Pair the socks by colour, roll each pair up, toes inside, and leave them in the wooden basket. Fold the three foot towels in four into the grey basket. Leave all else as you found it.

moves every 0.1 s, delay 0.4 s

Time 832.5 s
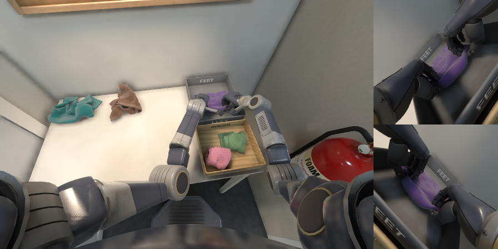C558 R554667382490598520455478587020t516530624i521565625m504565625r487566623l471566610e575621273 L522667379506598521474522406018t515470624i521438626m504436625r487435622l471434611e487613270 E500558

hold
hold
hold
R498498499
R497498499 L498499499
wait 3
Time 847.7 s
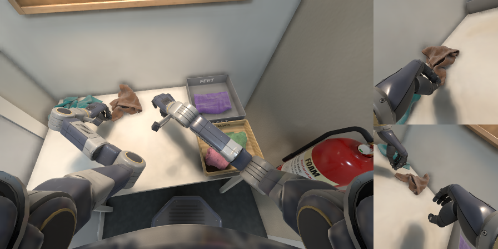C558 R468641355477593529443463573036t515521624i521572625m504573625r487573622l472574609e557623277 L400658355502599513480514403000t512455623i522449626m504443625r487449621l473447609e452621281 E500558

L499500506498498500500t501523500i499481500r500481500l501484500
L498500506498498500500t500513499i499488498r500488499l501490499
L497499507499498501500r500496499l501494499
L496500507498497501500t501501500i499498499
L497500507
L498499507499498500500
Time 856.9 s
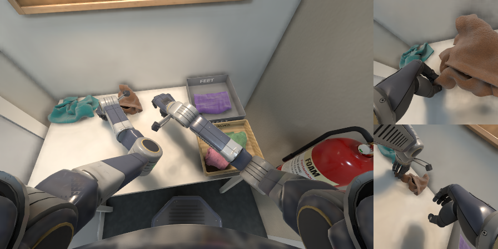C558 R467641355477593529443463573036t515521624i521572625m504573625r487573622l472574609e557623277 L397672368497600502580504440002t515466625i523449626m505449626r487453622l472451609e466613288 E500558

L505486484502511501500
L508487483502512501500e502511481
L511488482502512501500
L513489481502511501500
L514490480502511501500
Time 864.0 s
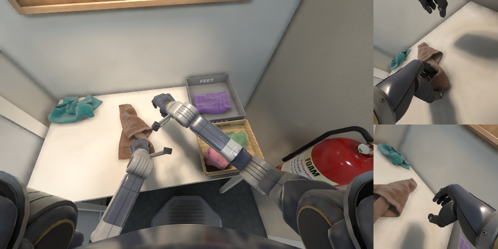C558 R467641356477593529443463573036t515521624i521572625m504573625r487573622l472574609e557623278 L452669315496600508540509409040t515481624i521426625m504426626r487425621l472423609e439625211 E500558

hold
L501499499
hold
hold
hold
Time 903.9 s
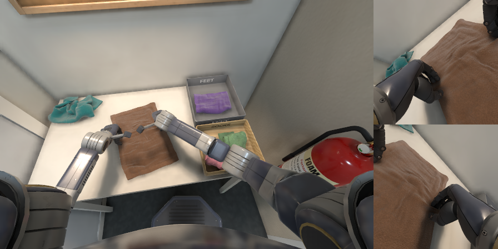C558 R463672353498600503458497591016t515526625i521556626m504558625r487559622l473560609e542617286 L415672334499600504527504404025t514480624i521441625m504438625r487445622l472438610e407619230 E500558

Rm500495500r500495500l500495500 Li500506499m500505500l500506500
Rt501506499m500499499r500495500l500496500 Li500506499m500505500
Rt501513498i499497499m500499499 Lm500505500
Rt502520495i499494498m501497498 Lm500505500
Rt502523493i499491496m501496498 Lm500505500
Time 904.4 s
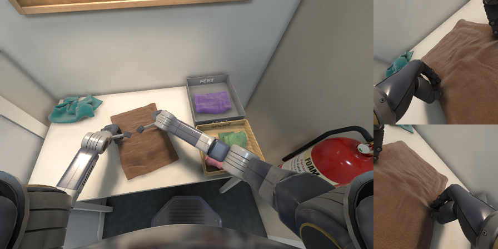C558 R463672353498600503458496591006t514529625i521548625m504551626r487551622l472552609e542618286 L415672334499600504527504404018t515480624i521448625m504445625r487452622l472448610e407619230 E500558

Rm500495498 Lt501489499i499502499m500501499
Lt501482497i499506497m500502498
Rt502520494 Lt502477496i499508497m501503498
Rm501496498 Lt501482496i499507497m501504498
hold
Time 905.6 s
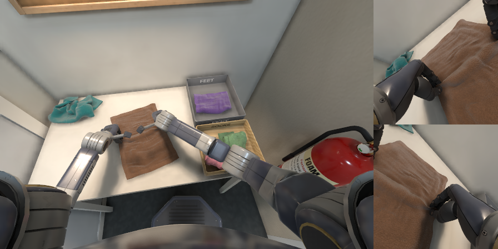C558 R463672353498600503458496591001t515533625i523549625m504549625r487547622l472549609e542618286 L415673334499600504527504404001t515470624i520454624m504454624r487453622l472451610e407619230 E500558

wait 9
R501499499 L500497499
R501494499 L500491499
R501487499501500500500 L500485499501500501500t501483495e495496499
R502480499502500501500 L501480499502500501500
R502477498502500501500 L502476498502500500500
R502476499502500501500e504497505 L502475499502500500500t501483495
R502475500502500501500 L502476499502500501500
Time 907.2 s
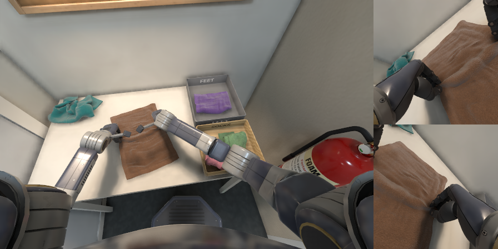C558 R463670353498600503459497591000t516534624i523549625m503548625r487547622l472549609e542618285 L415670334499600503527504404001t515470624i520453624m504455624r487453622l472451610e407618229 E500558

R502475501503500501500 L502476500503499501500
R502475501504500502500 L502475500504499501500
R502475500504499502500 L503475499505500502500
R503475500505499502500 L503475499505500502500e497498499
R503475501505500502500 L503475500505499501500e497498500
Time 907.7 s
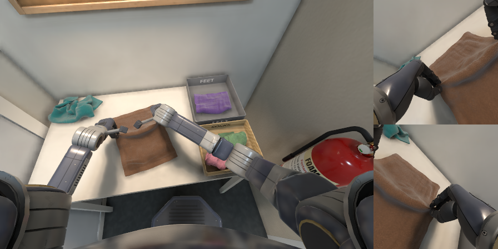C558 R463658353496600507459492591000t516534624i523549625m503549625r487547622l472549609e545617286 L415658334498600508527508404001t515469624i520453625m504455624r487453622l472451610e405617228 E500558

R503476502505500502500 L503475501505499501500
R504476503505500502500 L503476501505500502500
R504477503504499502500 L504477501505500502500
R504477503504499503500 L504477501505499501500
R504478504505499503500 L504479502505499501500
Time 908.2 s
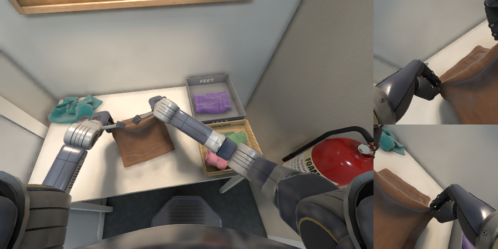C558 R464644354492598516458483589000t516534624i523549625m503549625r487547622l472549609e547618286 L416644335495598517528517406001t515469624i520453625m504455624r487453622l472451610e404616227 E500558

R504479505505499502500 L504480503505499502500
R503480508504499502500 L505480505505498502500
R503481510504498502500 L505480507504497502500e499503515
R504482512504498502500 L506481509504498501500
R505481514504498502500 L506482510504498501500
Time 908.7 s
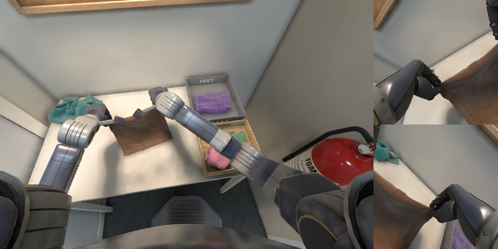C558 R466632357488596524458473587000t516534624i523549625m503549625r487547622l472549609e548617287 L417632337492596526528527408001t515469624i520452625m504454625r487453622l472451610e405617229 E500558

R505481516504498502500e505492510 L506482511505498502500
R505483517504499503500e505491510 L506482513505498502500
R504485517504499503500 L505484513504498502500
R504486516504498502500 L505486512504498501500
R503489512503498501500 L505489509503498501500
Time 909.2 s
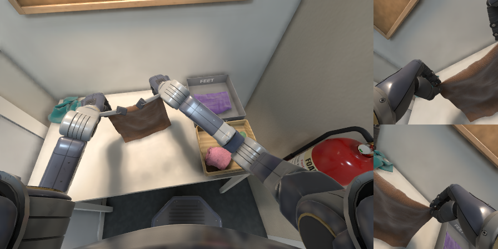C558 R467622364483594531456465583000t516535624i523549625m503549625r487547622l472549609e550615290 L420621342489594533531535412001t515469624i520452625m504454625r487453622l472451610e405618236 E500558

R503491509502499501500 L504491507503499501500
hold
R502498500 L501498500
hold
hold
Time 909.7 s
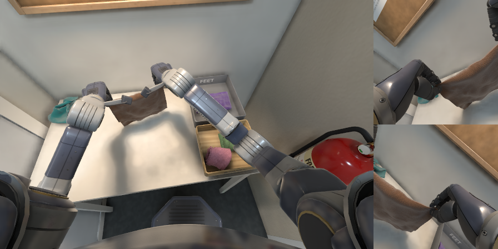C558 R468615373479591536455459579000t516535624i523549625m503549625r487547622l472549609e551611294 L422614349485591539533541415001t515469624i520452625m504454625r487453622l472451610e404618246 E500558

R501500499
hold
R501500499
R501500499
hold
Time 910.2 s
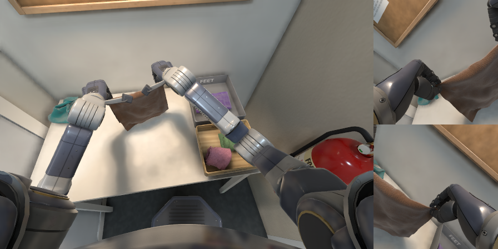C558 R468614374479591536455458579000t516535624i523549625m503549625r487547622l472549609e552610295 L422614350485591540533543416001t515469624i520452625m504454625r487453622l472451610e404617248 E500558

hold
hold
hold
hold
hold
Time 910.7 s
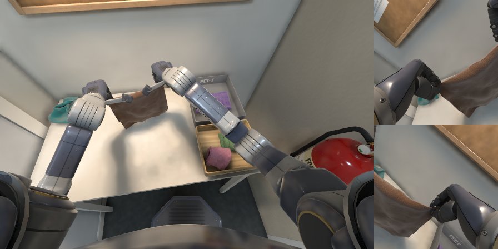C558 R468614374479591536455458579000t516535624i523549625m503549625r487547622l472549609e552610295 L422614350485591540533542416001t515469624i520452625m504454625r487453622l472451610e404617248 E500558

hold
hold
hold
hold
hold
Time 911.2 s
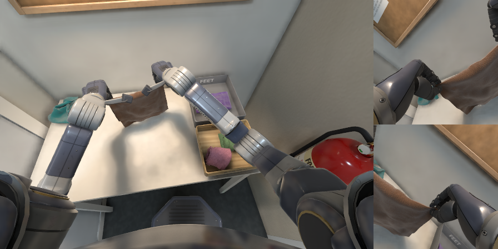C558 R468614374479591536455458579000t516535624i523549625m503549625r487547622l472549609e552610295 L422614350485591540533542416001t515469624i520452625m504454625r487453622l472451610e404617248 E500558

hold
hold
hold
hold
hold
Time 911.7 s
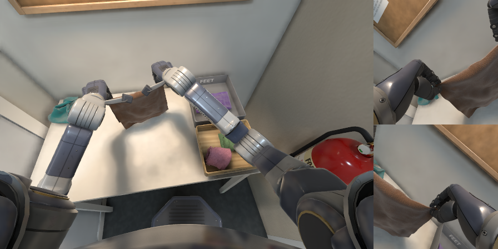C558 R468614374479591536455458579000t516535624i523549625m503549625r487547622l472549609e552610295 L422614350485591540533542416001t515469624i520452625m504454625r487453622l472451610e404617248 E500558

hold
hold
hold
hold
hold
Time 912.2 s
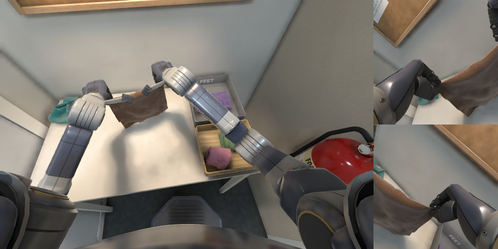C558 R468614374479591536455458579000t516535624i523549625m503549625r487547622l472549609e552610295 L422614350485591540533542416001t515469624i520452625m504454625r487453622l472451610e404617248 E500558

hold
hold
hold
hold
hold
hold
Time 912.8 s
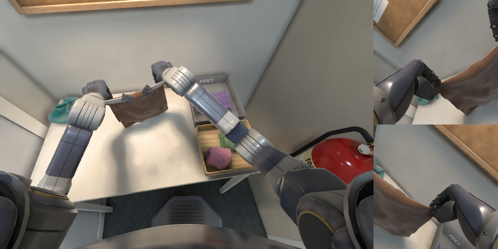C558 R468614374479591536455458579000t516535624i523549625m503549625r487547622l472549609e552610295 L422614350485591540533542416001t515469624i520452625m504454625r487453622l472451610e404617248 E500558

hold
hold
hold
hold
hold
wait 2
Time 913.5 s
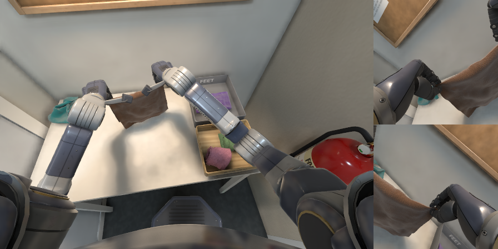C558 R468614374479591536455458579000t516535624i523549625m503549625r487547622l472549609e552610295 L422614350485591540533542416001t515469624i520452625m504454625r487453622l472451610e404617248 E500558

R499500505501500501500 L499500504
R496500511502500501500 L497500510502499501500
R495502515503499501500 L495502514503499502500e495496507
R495503516504499502500 L495504514504499502500e489492505
R496506512504499503500 L497506510505499502500e494496501
R498508506504499503500 L499508505504499501500e503503496
R502512498502500501500 L502512498
R505516492 L505515492500500500500
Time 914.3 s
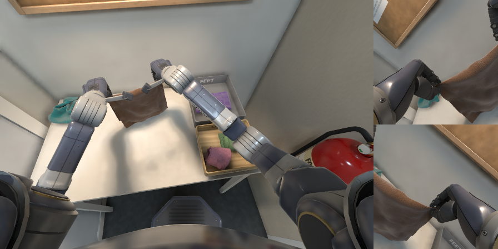C558 R467615379478590538455456578000t516535624i523549625m503549625r487547622l472549609e550609296 L420614354483589541534545417001t515469624i520452625m504454625r487453622l472451610e402616250 E500558

R507514488499500499500 L507514488498500500500
R508511485498500499500 L508510486498500499500
R509508483498500499500 L509508484498500499500
R510508482498500499500 L510508482498500499500
R510508482 L510508481498500500500
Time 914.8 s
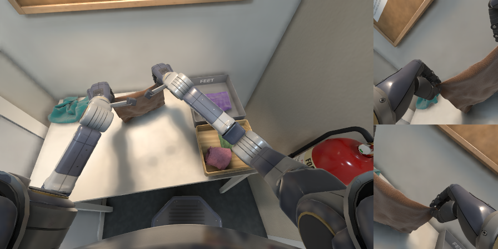C558 R466622381475587542456451576000t516535624i523550625m503549625r487547622l472549609e550611294 L420621355481587545534548419001t515468624i520452625m504454625r487453622l472451610e404618246 E500558

R510508483499500499500 L510508482
R510509483 L510509483499500500500
R509509483499500500500 L509509484499500499500e499498487
R509509484499500500500 L509509484e496496488
R508510484 L509510483499500500500
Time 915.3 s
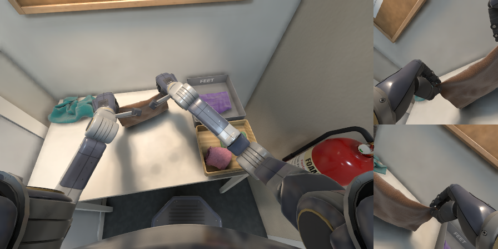C558 R471627372477589539455455577000t516535624i523550625m503549625r487547622l472549609e554617287 L425626347482589542534545418001t515468624i520452625m504454625r487453622l472451610e408621238 E500558

R509511484499500499500 L509511484499500500500
R509511485 L509511485499500499500
R509511485499500499500 L508512485
R508512485 L508512485499500500500
R507512486499500500500 L508512485498500500500
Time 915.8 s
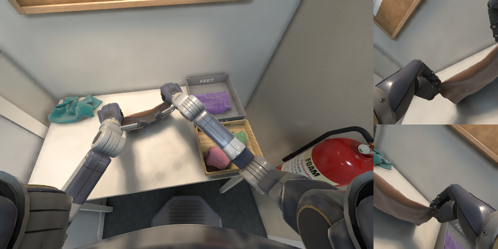C558 R476633363477590538455456578000t516535624i523550625m503549625r487547622l472549609e557623278 L430632338483590541535544417001t515468624i520452625m504454625r487453622l472451610e408620231 E500558

R507513485 L508513485
R508513485499500499500 L508513486e492493495
R508513486 L508513486499500499500
R508513486 L508513486
R508513486499500500500 L507513486499500500500
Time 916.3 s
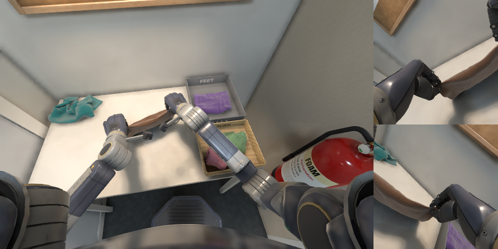C558 R480639356478591536454458578000t516535624i523550625m503549625r487547622l472549609e559627268 L434639330484591539535542416001t515468624i520452625m504454625r487453622l472451610e406617225 E500558

R508512486 L508513485499500500500
R507512485499500499500 L508513485499500500500
R508513485 L508513486499500500500
R508513486 L508513486499500499500
R508513486499500500500 L508513486498500499500e496497501
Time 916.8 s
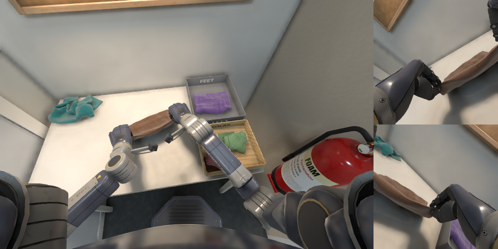C558 R484647348479591535454459579000t516535624i523549625m503549625r487547622l472549609e559630255 L438647323484591538535541416001t515468624i520452625m504454625r487453622l472451610e403614222 E500558

R507513486 L508513486
R507514486499500499500 L508513486
R508514486 L507513486499500500500
R508514487 L507513486
R507513487499500500500 L507514487
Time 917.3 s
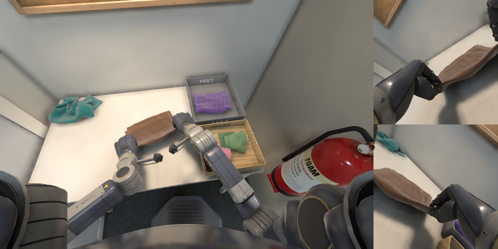C558 R488655341480592533454461580000t516535624i523549625m503549625r487547622l472549609e556632242 L442654316485592536536539415001t515469624i520452625m504454625r487453622l472451610e401612221 E500558

R507514487e489497479 L507515487
R507514487e490496479 L508515487
R507514488 L507513488
R506513489 L506512489
R505510491 L505510491
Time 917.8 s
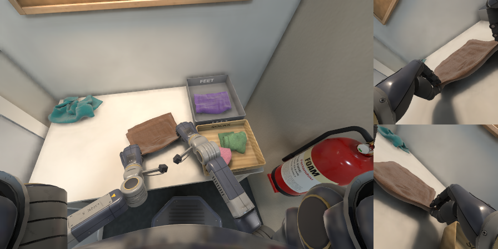C558 R491662334481593532453462580000t516535624i523549625m503549625r487547622l472549609e552631230 L445661309485593535536538415001t515469624i520452625m504454625r487453622l472451610e401612221 E500558

R503507493 L504507494
R502504496 L502504497
hold
hold
L501499499
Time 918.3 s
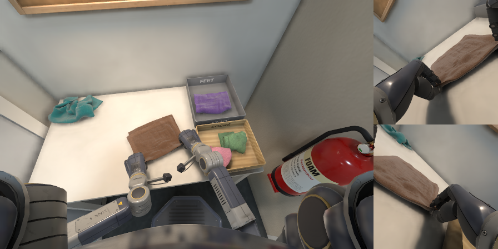C558 R495669329481593532453463580000t516535624i523549625m503549625r487547622l472549609e548628221 L449669303485593535536538415001t515469624i520452625m504454625r487453622l472451610e401612221 E500558

hold
hold
hold
R500499500
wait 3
Rt501516495i497491496m501498498r500502500l500502500 Lt501486496i500508497m500502499r500498500l500498500
Rt500505498i499503500m500508500r499511501l498508501 Lt501495498i501496500m500491500r500489501l499493501
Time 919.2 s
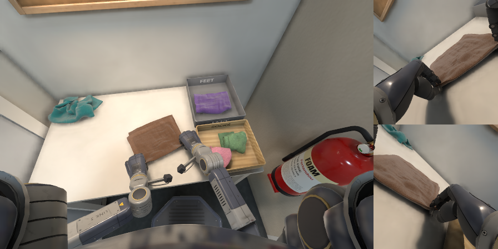C558 R495670328481593532453463580000t516535624i523549625m503549625r487547622l472549609e548628220 L449669303485593535536538415001t515469624i520452625m504454625r487453622l472451610e402613221 E500558

Rt500493500i499515501m500514500r499523502l499518501 Lt500505500i500484501m500478502r498477502l499482501
Rt500488500i500518500m500516500r500520500l500519500 Lt500508500i500483500m500475502r500480500l500477500
Rt500487501i498517499m501514500r501513499 Lt500510501i499481499m500485500l501485499
Rt500493500i499509499l501507499 Lt500505501l502494499
Rt500498500i499503500m500504500 Li500494500r501498499l501499499
Li500499500
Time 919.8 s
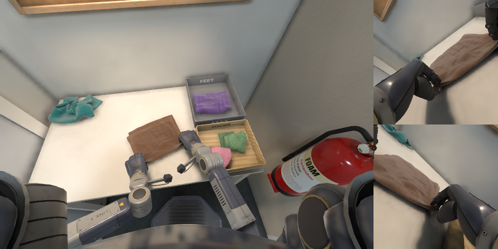C558 R495670328481593532453463580006t515535624i522555626m504556625r486558623l471558610e548628220 L449669303485593535536538415007t515468623i521447626m504444625r487442623l471443611e402613221 E500558

hold
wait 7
R503498495t500493500i500507500m500507500r500507500l500507500 L502499495499502499500t500507500i500493500m500493500r500493500l500493500e495497503
R505497492499501499500 L504498492498503499500
R505496490498502499500 L505496490498504499500
R504494491497503499500 L505494491497505499500l500498500
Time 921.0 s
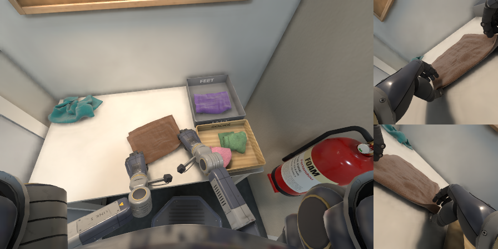C558 R495670328481593532453463580032t515523624i521571626m504570625r487571622l472573609e548628220 L449669303485593535536538415032t515477625i521429625m504429625r488429621l473427609e402612221 E500558

R502492495496502498500 L503491495496503499500
R501489499496500497500 L501488499496501499500
R501485501496500497500 L500485501495500498500
R500483501495500498500 L500483501495500498500
R500481501495500498500 L500482501495500499500
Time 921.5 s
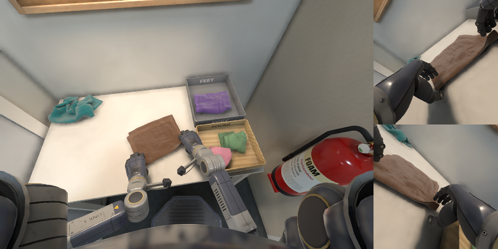C558 R497668324484594529455467583046t515516624i521578626m504577625r487578622l472579609e546627216 L451667299489594531531533411046t515484625i521422625m504422625r488422621l473420609e398610222 E500558

R500481501496500498500 L500482501496500499500e498498501
R500484501497500498500 L500484501497500499500
R500488501498500499500 L500487500498500499500
R500493500 L500492500
R500497499499500500500
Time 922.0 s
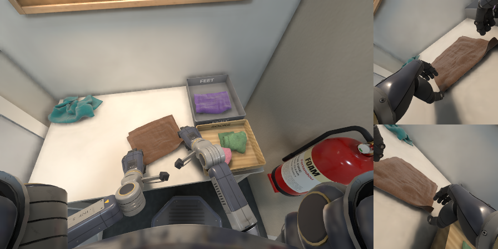C558 R497659324488597521454476585046t515516624i521578626m504577625r487578622l472579609e547628221 L451659299492597523531524408046t515484625i521422625m504422625r488422621l473420609e397608220 E500558

hold
L501500499
hold
hold
hold
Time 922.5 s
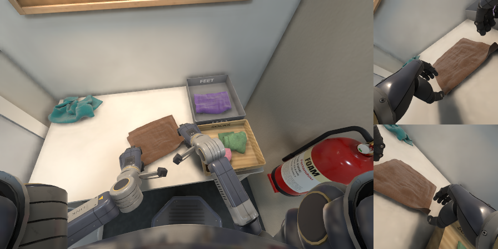C558 R496655325490598518454480586046t515516624i521578626m504577625r487578622l472579609e549630227 L451655300494598520532521407046t515484625i521422625m504422625r488422621l473420609e397608220 E500558

L500500500
hold
L500500499
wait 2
R501499500500501500500 L500498502499503500500
R501498500500502500500 L498496505499506500500
R501496500499503500500 L496493509499509501500
R501495500499504499500 L494491511499512501500
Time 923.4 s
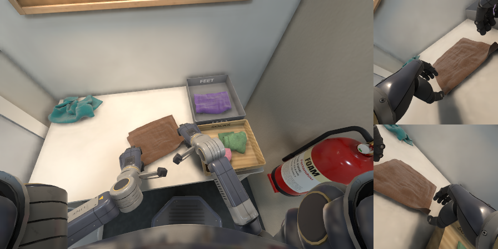C558 R496655325490598518453480586046t515516624i521578626m504577625r487578622l472579609e549630227 L451655300494598520532521408046t515484625i521422625m504422625r488422621l473420609e397608220 E500558

R500495501499505499500 L494490513499513500500e482482507
R500494501499505500500 L494490514499514500500
R501494501498505500500 L493490515499515500500
R501494501498505499500 L493489515499515500500e482477510
R500494501499505499500 L494489514498514500500e485480509
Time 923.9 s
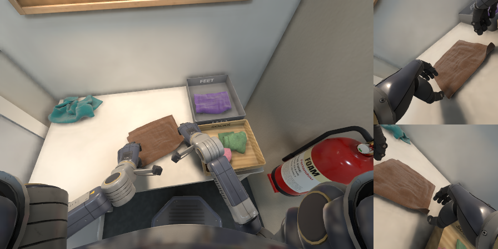C558 R497654325491598517457481588046t515516624i521578626m504577625r487578622l472579609e550630229 L449653304495598519519519404046t515484625i521422625m504422625r488422621l473420609e393604220 E500558

R501494500499506500500 L494490514498514500500e486479510
R501494500498506500500 L493490514499514500500e486476513
R501494500498505499500 L493489514499514500500e488479511
R501495501499505499500 L494490514499514501500e495490506
R501494501499505500500e509499519 L494490514499514500500e499499502
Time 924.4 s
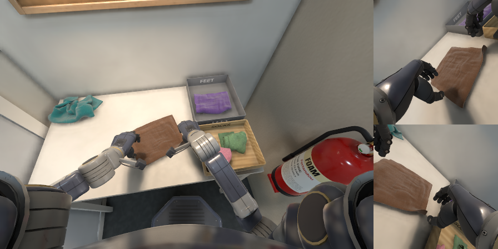C558 R497651326494599515465484592046t515516624i521578626m504577625r487578622l472579609e554631236 L446648311500599517494517402046t515484625i521422625m504422625r488422621l473420609e383592226 E500558

R501494500498505500500 L494490513498515500500e500503503
R501494500498505500500 L494489513498515500500e500503507
R501495500499505499500 L495490513499514500500e500502510
R501496501499505499500 L495491512499512500500e500502511
R501496500499503500500 L496493509499510500500e500503510
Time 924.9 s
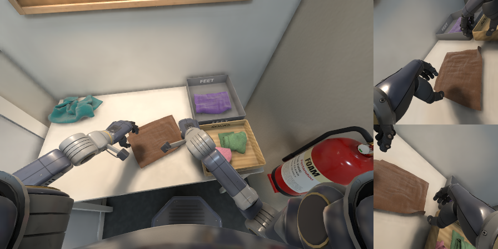C558 R497648327496599513476487596046t515516624i521578626m504577625r487578622l472579609e558631245 L441642320504599513465513407046t515484625i521422625m504422625r488422621l473420609e378584231 E500558

R501496500499502500500 L499494506500508500500e500502509
L500497502e500501505
Le500499502
hold
L501499499
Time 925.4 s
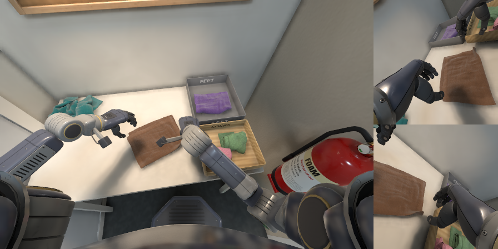C558 R497645327498599510484489598046t515516624i521578626m504577625r487578622l472579609e561630254 L438637327506599509444511418046t515484625i521422625m504422625r488422621l473420609e378585236 E500558

hold
hold
R502500499
hold
hold
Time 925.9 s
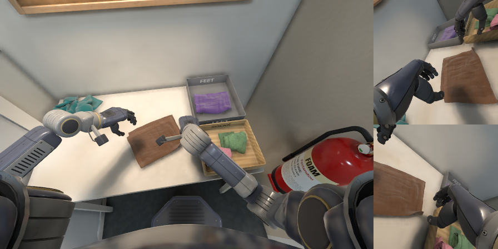C558 R497645327498599510485490598046t515516624i521578626m504577625r487578622l472579609e561630256 L437636328507599509441511420046t515484625i521422625m504422625r488422621l473420609e378585237 E500558

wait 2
R501500499 L501500498
L502500498e503506498
L503501498501501500500e504509497
L503502497502502501500e505510496
L504503496502502501500e506513494
